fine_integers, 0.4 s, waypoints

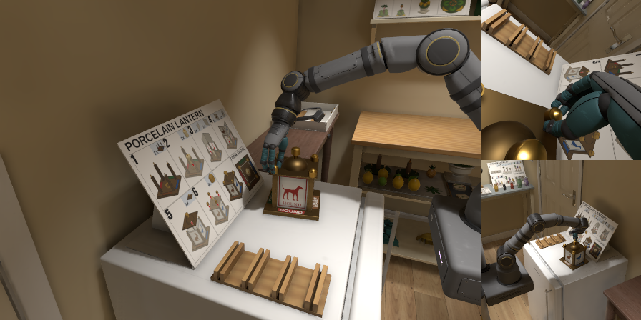R 559 56 133, 0 0 -100, 30 95 0, 17, tips 13 23 105, 18 53 106, 4 53 106. Base. Camera 343 727 459, 39 -83 -40, -91 -41 -3
55879,5560,13263,4768,31039,-1,1737,1260,2293,10492,1799,5311,10570,353,5269,10588,0,0,0

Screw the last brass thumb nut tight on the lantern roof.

55903,5557,13176,15160,27524,-12,0,1652,5345,9174,1685,3281,9653,345,4097,10043,-2,7,-1
